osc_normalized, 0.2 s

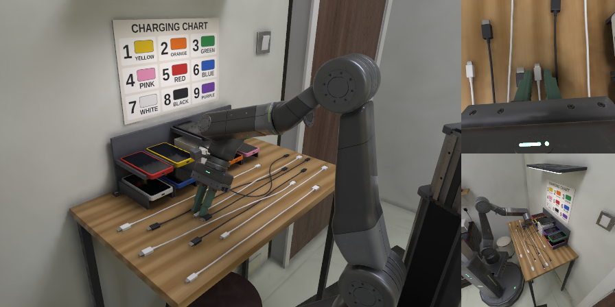R 360 -342 865, 44 24 -86, 47 -88 0, 19. Camera 550 414 1384, -31 -86 -41, -94 34 2

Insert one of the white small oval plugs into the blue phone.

[-0.001, -0.002, 0.000, 0.000, 0.000, 0.000, 1.00]
